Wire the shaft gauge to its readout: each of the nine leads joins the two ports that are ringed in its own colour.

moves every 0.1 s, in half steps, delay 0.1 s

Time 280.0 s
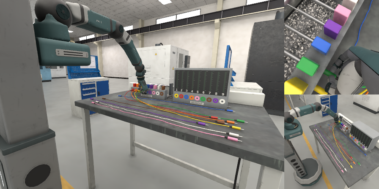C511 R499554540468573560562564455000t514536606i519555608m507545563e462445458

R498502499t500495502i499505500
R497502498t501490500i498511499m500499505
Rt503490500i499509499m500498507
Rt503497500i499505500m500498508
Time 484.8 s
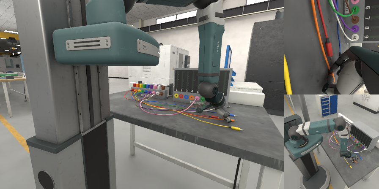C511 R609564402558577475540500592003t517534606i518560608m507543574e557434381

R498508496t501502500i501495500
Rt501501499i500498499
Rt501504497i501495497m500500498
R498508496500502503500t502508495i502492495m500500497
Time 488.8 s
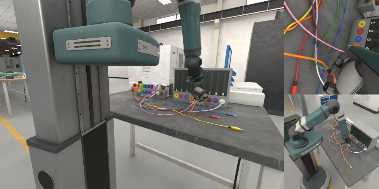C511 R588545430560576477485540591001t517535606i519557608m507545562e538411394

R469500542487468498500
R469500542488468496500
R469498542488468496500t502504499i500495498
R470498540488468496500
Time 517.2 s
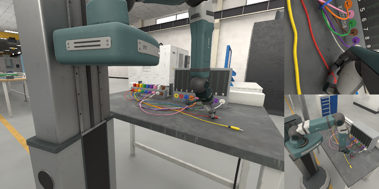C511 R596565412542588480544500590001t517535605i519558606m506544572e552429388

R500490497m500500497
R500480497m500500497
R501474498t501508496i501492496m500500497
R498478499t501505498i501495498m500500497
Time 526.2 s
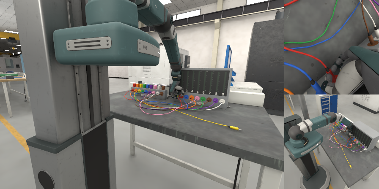C511 R573553488564576493434560544004t521534606i518560608m506545563e524446418

Rt497497500m500499509
Rm500500506
Rm500501504
Rm500501502
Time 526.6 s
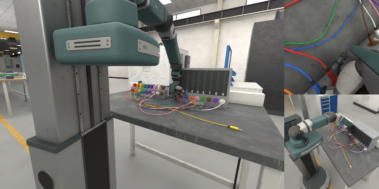C511 R573554487564576492434560544012t518527607i517566607m506543572e524445418

R496498499m500500502
R485486497500498500500t499500500
R475474494500496500500
R465464483500496500500
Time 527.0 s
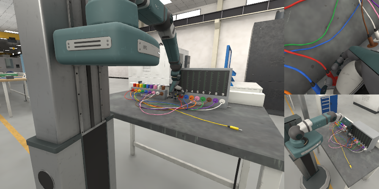C511 R571552487564576493433560544012t518528606i517566608m506543574e524443418

R460462470
R468464448503506500500
R479470429506514499500
R495482423509522501500
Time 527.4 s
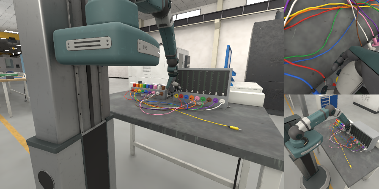C511 R564545480565576494434560545012t517528607i517566608m506543574e521427416

R510494426510528500500
R522502430512532501500
R527504433512532501500
R527504433513532499500
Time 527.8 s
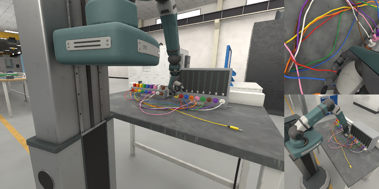C511 R565543464563577487444556562012t517528607i517566608m506543574e523415410

R527504433513532499500
R527504433513534499500
R526504435514534500500
R526504435513532499500
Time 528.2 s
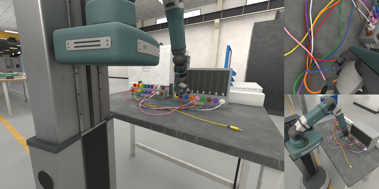C511 R571544449559579480462548579012t517528607i517566608m506543574e528411404

R526504435513530499500
R527504436513532499500
R527504436514532500500
R526504435514532500500
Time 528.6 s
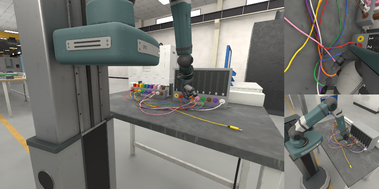C511 R576545435553581475483539590012t517528607i517566608m506543574e533408398

R526504435514532500500
R526504435514532498500
R525504437514532498500
R525506437514532498500
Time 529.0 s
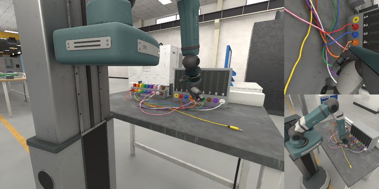C511 R581546422547584472506529596012t517528607i517566608m506543574e538408391

R525506437514532498500
R526506435514532498500
R527508433514532498500
R527510433514530498500
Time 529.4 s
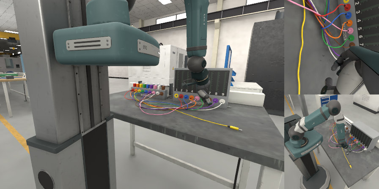C511 R586547408540587471530517594012t517528607i517566608m506543574e544409385

R527512433512530496500
R526516431512528496500
R526518431511528498500
R523518436509526497500
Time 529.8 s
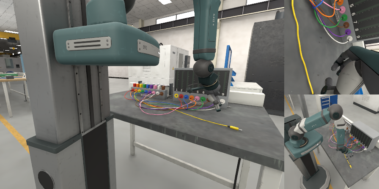C511 R592550394535589471551507586012t517528607i517566608m506543574e550412377

R521518442508522496500
R518516454507516497500
R513512468504512498500
R505504482
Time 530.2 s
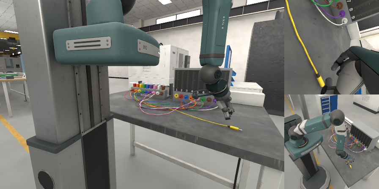C511 R596554382532590472565501576012t517528607i517566608m506543574e556417370

R502500494500502500500
hold
R501500498
R501502498
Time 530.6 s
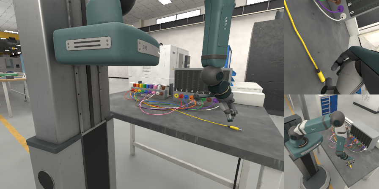C511 R597555380532591472567500574012t517528607i517566608m506543574e557417369

R504516501
R509532501
R509538501
R507536500
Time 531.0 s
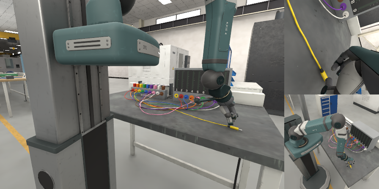C511 R599559380532590471567500574012t517528607i517566608m506543574e558421369

R503528500
R500520500t500505500i500495500
R500510500
hold
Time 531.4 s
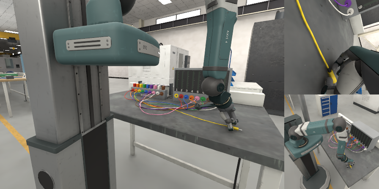C511 R600565380532590471567500574009t517530606i518564607m506543574e560427369

R498504499i501496501
Ri501496501
Rt501501500i501496501
Rt500503500i500496501
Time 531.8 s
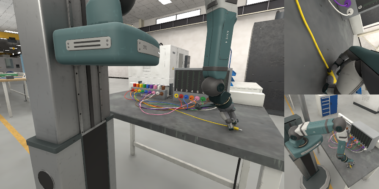C511 R600565380532590472567500574003t517533606i519559607m506543574e560428369

Ri500496501
R497506498t501501499i500499499
Rt501504497i501496497m500500498
Rt501508495i501493495m500500497
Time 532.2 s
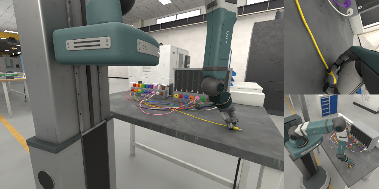C511 R600565380532590472567499574001t517534606i519558607m506543574e560427369

Ri501492496m500500497
R497502498t502509496i502491497m500500497
R497490498m500500497
R497480498m500500497
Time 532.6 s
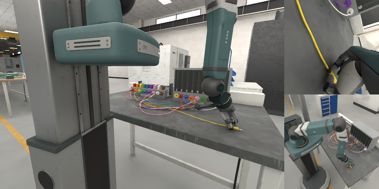C511 R599564380532590471567500574001t517534606i519557607m506543570e560428369

R500476500t501509496i500492496m500500497
R500478500t501506498i500495498m500500497
R500486497t501505498i500496498m500500497
R501494498m500500497
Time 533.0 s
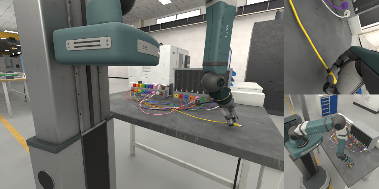C511 R599560380532590471567500574001t518534607i519556608m506543567e559423369

hold
Rm500501498
R500498500
R498480503
R494462508499496502500
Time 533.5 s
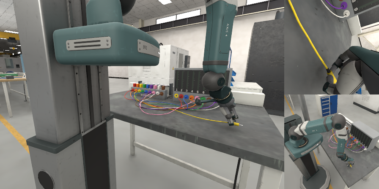C511 R599559380532590471567500574001t518534607i519557608m506544563e559422369

R484456526493486503500
R474462545488476504500
R468472556485470504500
R468478560485468504500
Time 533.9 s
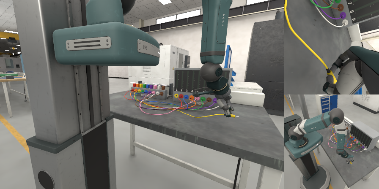C511 R596551386533589470559505580001t518534607i519557608m506544563e554413372

R466484559485468504500
R465488561486468502500
R465490564486468502500
R465492564488468504500
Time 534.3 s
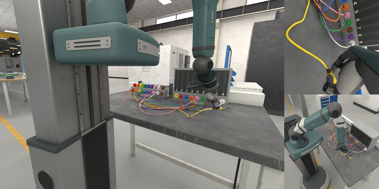C511 R589547398539587469538516591001t518534607i519557608m506544563e547408379

R464496563488470504500
R464498563487468501500
R463498564487468501500
R461498566487468501500
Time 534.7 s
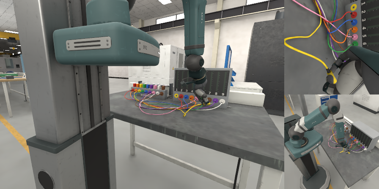C511 R581546412545584470514526595001t518534606i519557608m506544563e541407387

R461498566487468501500
R461500563488468499500
R460500565488468499500
R461498566487468501500m500501499
